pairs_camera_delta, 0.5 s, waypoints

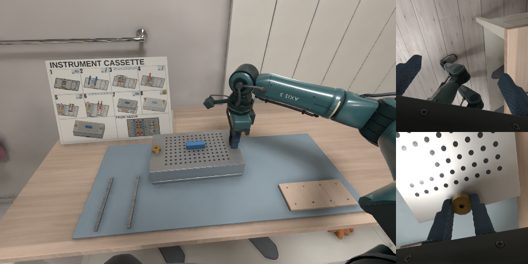R 113 29 586, 0 76 65, -3 -65 76, 25. L -487 244 218, -1 76 65, 30 -62 73, 110. Base. Camera 1309, 0 -76 -65

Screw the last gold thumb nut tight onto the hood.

R: position x=-1 y=-1 z=+1 rotation rx=+0.0 ry=+48.9 rz=+41.5 grip=-25 | L: position x=-1 y=+0 z=+0 | base forward=+0 left=-1 turn_left=+0.0
